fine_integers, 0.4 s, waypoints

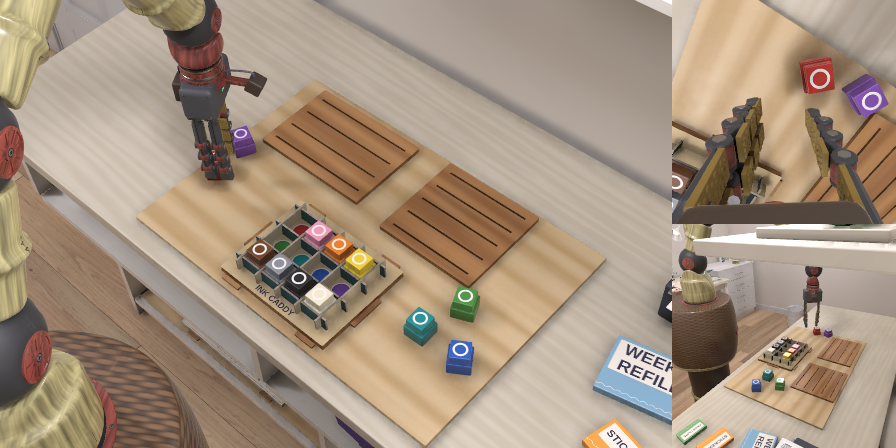R 607 -44 917, -1 -1 -100, 100 0 -1, 42. Base. Camera -449 -526 2109, 61 18 -77, 20 -98 -7
60688,-4387,91685,22183,22198,-176,4151,0,0,0

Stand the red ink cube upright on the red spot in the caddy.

64822,-1190,90233,20570,23676,-94,4152,8,6,3
